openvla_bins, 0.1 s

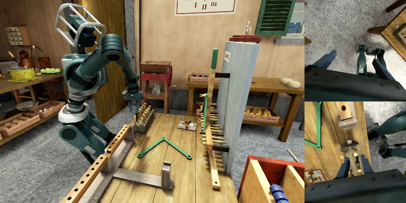R -113 54 992, 1 93 36, -97 -8 23, 34. L -244 -249 1386, 0 93 37, 23 36 -91, 110. Base. Camera 571, -1 -93 -37

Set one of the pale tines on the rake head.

128 129 128 128 128 128 78 128 128 128 128 128 128 255 128 128 128
